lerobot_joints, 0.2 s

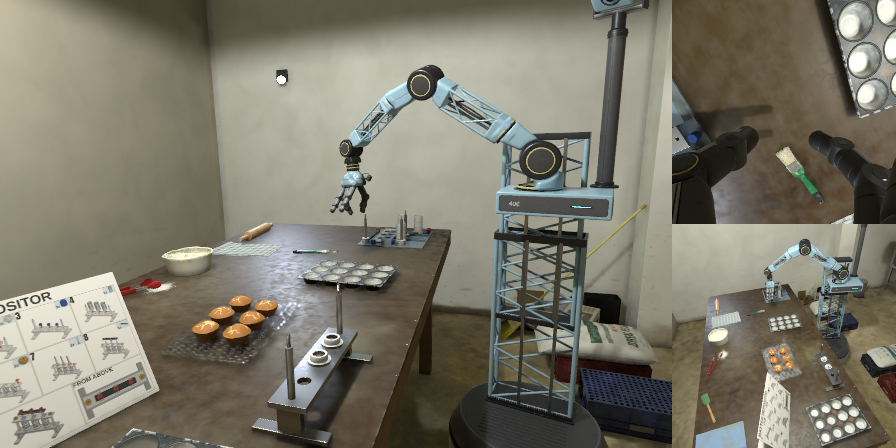R joints 79 50 -20 81 21 59 -91, 49 -759 232, 5 10 -99, 97 -25 2, 54, tips 0 -40 176, 30 124 158, 0 37 178, -30 122 160. Torso joints 719. Base. Camera 1771 216 566, -83 -52 -20, -53 85 -3
{"j1.pos": 79.2, "j2.pos": 49.5, "j3.pos": -20.4, "j4.pos": 80.9, "j5.pos": 20.9, "j6.pos": 59.1, "j7.pos": -91.2, "grip.pos": 35, "thumb_x.pos": 0.0, "thumb_y.pos": -39.6, "thumb_z.pos": 175.9, "index_x.pos": 30.3, "index_y.pos": 123.7, "index_z.pos": 157.9, "middle_x.pos": 0.0, "middle_y.pos": 37.3, "middle_z.pos": 178.0, "ring_x.pos": -30.3, "ring_y.pos": 121.5, "ring_z.pos": 159.8, "t1.pos": 719.0, "forward.pos": 0.0, "left.pos": 0.0, "turn_left.pos": 0.0}

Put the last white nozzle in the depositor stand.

{"j1.pos": 79.1, "j2.pos": 49.4, "j3.pos": -20.4, "j4.pos": 81.1, "j5.pos": 20.9, "j6.pos": 58.9, "j7.pos": -91.2, "grip.pos": 35, "thumb_x.pos": 0.0, "thumb_y.pos": -40.0, "thumb_z.pos": 175.7, "index_x.pos": 30.3, "index_y.pos": 124.0, "index_z.pos": 157.6, "middle_x.pos": 0.0, "middle_y.pos": 37.9, "middle_z.pos": 177.9, "ring_x.pos": -30.3, "ring_y.pos": 125.1, "ring_z.pos": 156.4, "t1.pos": 719.0, "forward.pos": -55.1, "left.pos": 2.1, "turn_left.pos": -4.6}
